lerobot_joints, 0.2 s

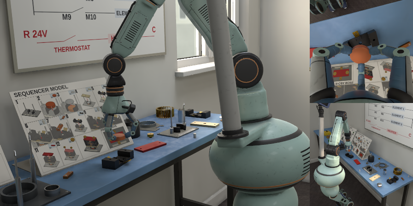R joints -41 22 120 -9 32 1, 298 280 92, 0 1 -100, 67 75 1, 43, tips 0 -32 133, 25 14 132, -25 14 132. Torso joints 279. Base. Camera -560 1165 445, 60 -77 -19, -79 -61 -4
{"j1.pos": -41.4, "j2.pos": 22.3, "j3.pos": 120.1, "j4.pos": -9.0, "j5.pos": 31.6, "j6.pos": 0.5, "grip.pos": 31, "thumb_x.pos": 0.0, "thumb_y.pos": -31.9, "thumb_z.pos": 133.2, "index_x.pos": 24.5, "index_y.pos": 14.0, "index_z.pos": 132.2, "middle_x.pos": -25.2, "middle_y.pos": 14.4, "middle_z.pos": 132.3, "t1.pos": 278.6, "forward.pos": 0.0, "left.pos": 0.0, "turn_left.pos": 0.0}

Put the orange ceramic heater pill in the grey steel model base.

{"j1.pos": -34.5, "j2.pos": 17.5, "j3.pos": 125.4, "j4.pos": -8.3, "j5.pos": 30.8, "j6.pos": -8.0, "grip.pos": 20, "thumb_x.pos": 0.0, "thumb_y.pos": -28.5, "thumb_z.pos": 132.1, "index_x.pos": 18.8, "index_y.pos": 11.3, "index_z.pos": 130.0, "middle_x.pos": -19.4, "middle_y.pos": 11.4, "middle_z.pos": 130.0, "t1.pos": 278.6, "forward.pos": -0.1, "left.pos": 0.2, "turn_left.pos": 0.0}
